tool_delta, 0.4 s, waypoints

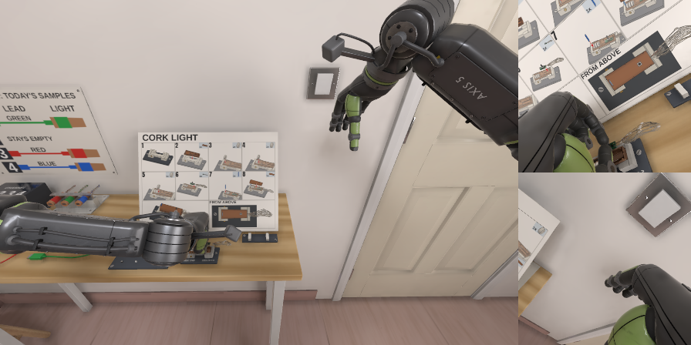R 194 166 441, 0 100 0, -2 0 100, 96, tips 15 -12 123, 21 106 124, 4 106 125, -13 107 122, -28 104 102. L -143 435 359, 0 98 18, 11 17 -98, 0, tips 17 -37 106, 19 -52 107, 6 -43 69, -10 -41 60, -22 -40 55. Base. Camera 1275, 0 52 86, 100 0 0

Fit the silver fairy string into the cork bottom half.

R499500501t500500500 L494503507499500499501t500498499i500502499m500500500r500500500l500500500
